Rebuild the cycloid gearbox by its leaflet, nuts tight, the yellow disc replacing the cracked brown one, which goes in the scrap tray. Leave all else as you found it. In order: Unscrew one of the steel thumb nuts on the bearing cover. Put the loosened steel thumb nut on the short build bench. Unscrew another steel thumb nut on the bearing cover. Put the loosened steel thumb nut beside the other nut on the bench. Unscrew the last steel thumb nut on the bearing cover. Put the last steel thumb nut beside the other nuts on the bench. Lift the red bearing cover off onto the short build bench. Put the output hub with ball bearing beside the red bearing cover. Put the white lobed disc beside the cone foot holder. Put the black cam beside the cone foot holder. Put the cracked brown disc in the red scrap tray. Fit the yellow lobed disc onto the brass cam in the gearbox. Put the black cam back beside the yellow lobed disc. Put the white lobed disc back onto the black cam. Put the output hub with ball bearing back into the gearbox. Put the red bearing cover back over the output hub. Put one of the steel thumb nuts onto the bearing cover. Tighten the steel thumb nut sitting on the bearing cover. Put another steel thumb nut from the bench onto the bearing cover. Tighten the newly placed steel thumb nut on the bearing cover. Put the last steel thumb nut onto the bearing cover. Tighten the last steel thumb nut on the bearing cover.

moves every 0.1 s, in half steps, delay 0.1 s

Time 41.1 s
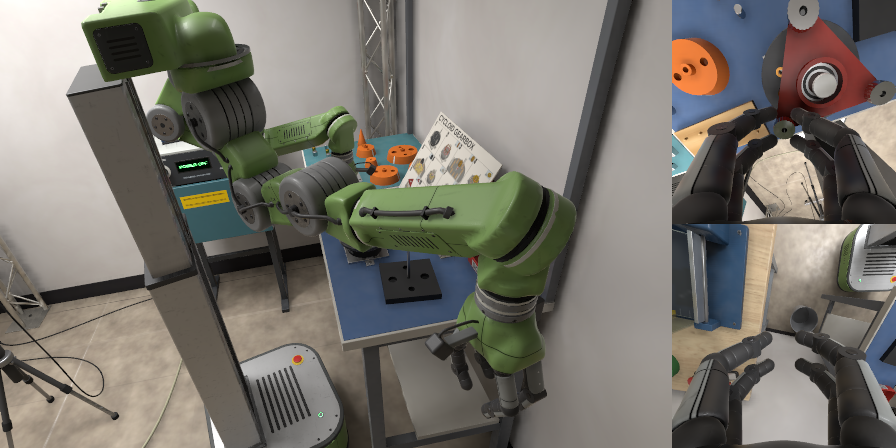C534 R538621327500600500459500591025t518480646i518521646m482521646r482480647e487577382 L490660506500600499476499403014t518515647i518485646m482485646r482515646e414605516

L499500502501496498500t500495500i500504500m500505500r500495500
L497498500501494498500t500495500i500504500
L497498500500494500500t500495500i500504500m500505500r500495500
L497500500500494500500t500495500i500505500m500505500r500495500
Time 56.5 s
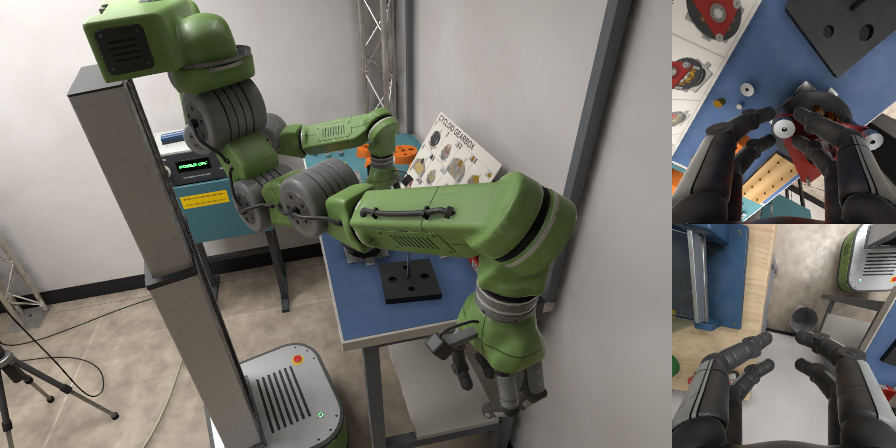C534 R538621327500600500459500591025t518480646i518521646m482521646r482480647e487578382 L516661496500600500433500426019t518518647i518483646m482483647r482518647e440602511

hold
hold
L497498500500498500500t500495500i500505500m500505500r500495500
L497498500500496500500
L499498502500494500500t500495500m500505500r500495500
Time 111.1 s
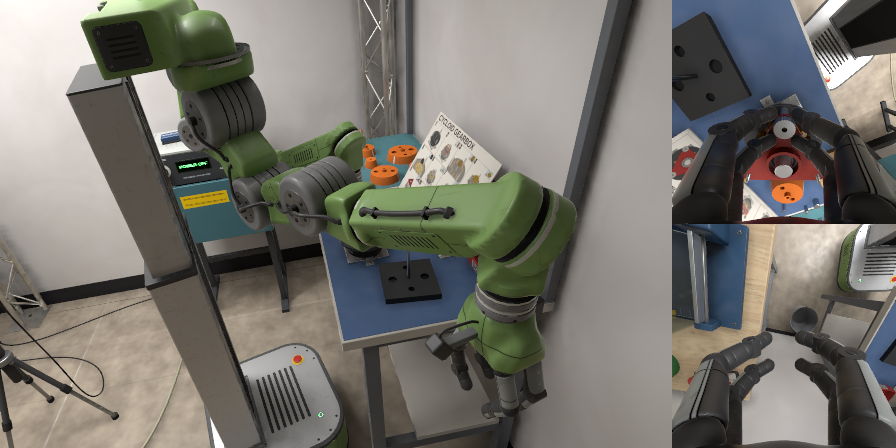C534 R538621327500600500459500591025t518480646i518521646m482521646r482480647e487577382 L495661478500600500411500545014t518515647i518485647m482484647r482516647e427621507

L499498502500618500500m500501500r500499500
L497500500500618500500
L497498500500618500500
L497498500500618500500
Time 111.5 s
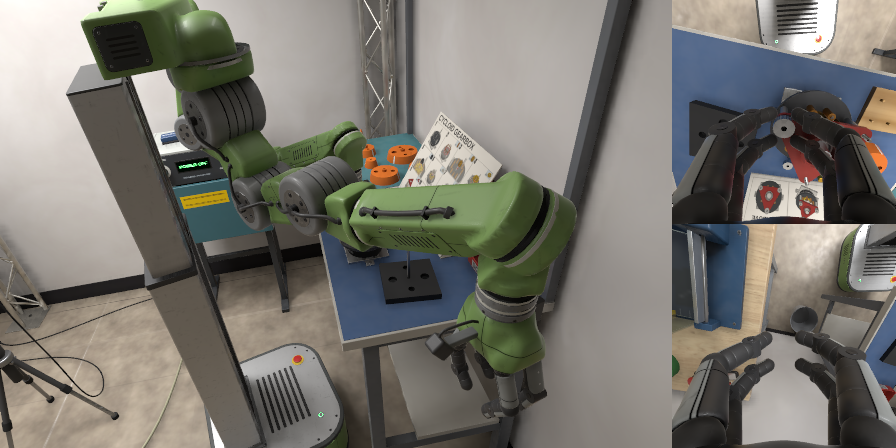C534 R538621327500600500459500591025t518480646i518521646m482521646r482480647e487577382 L495661478500600500477500597014t518515647i518485647m482485647r482515647e426617508

L499498502500618500500
L496500502500618500500
L496500502500618500500
L497500500500618500500
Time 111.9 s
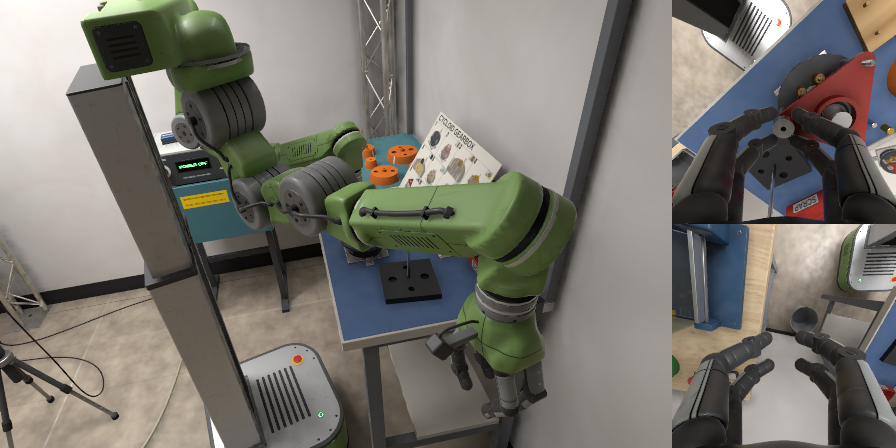C534 R538621327500600500459500591025t518480646i518521646m482521646r482480647e487577382 L495661478500600500568500573014t518515647i518485647m482485647r482515647e425612508

L497498500498620499500
L497498500498618499500
L496498502500618500500
L499498502500618500500e501490498
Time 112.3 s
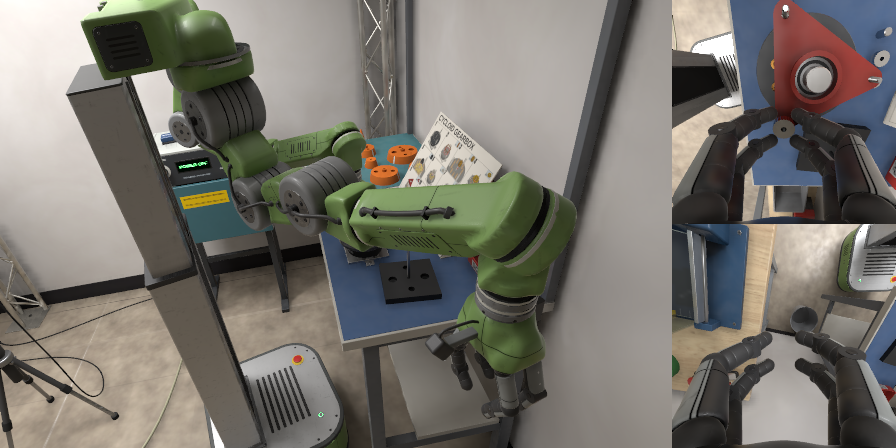C534 R538621327500600500459500591025t518480646i518521646m482521646r482480647e487577382 L495661478500600500600500505014t518515647i518485647m482485647r482515647e425609509

L497500500500620500500
L499500502498618499500e500500500
L496498502498618499500e500502500
L496498502501618498500e501502498
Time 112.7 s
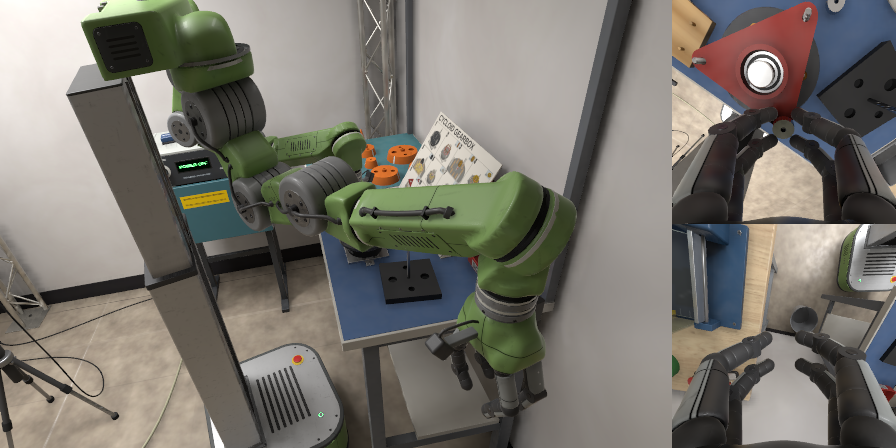C534 R538621327500600500460500591025t518480646i518521646m482521646r482480647e487577382 L495661478500600500560500420014t518515647i518485647m482485647r482515647e425608509

L497498500501618498500e501500498
L497500500500618500500
L499498502500618500500
L499498502500618500500
